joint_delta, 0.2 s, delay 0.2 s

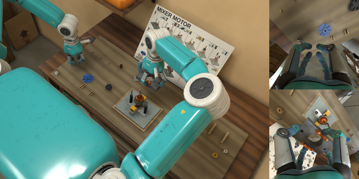R joints 115 36 -101 88 119 -72 -23, 463 -65 229, 0 0 -100, 1 100 0, 95, tips 0 -54 123, 34 0 122, 0 55 123, -31 0 122. L joints 109 72 -123 123 -82 54 -14, 377 298 120, 0 0 -100, 26 -97 0, 21, tips 0 17 123, 17 0 123, 0 -17 123, -17 0 123. Torso joints 500. Base. Camera -55 -352 1034, 45 31 -84, 64 -77 6

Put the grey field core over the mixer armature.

R523508501595492533570485t500541490i455501472m500445482r543501472 L501501500501500501500501t500500500i501500500m500500500r500500500
